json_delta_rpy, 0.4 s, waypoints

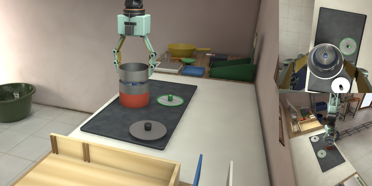R 701 -480 147, 0 0 -100, 0 -100 0, 136. Base. Camera -283 -877 487, 86 33 -39, 36 -93 1

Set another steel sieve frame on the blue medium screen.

{"arm": {"position": {"x": -1.4, "y": -0.3, "z": -13.4}, "rotation": {"roll": 0.0, "pitch": 0.1, "yaw": 0.0}, "grip": 0.68}, "base": {"forward": -0.1, "left": 0.1, "turn_left": 0.0}}
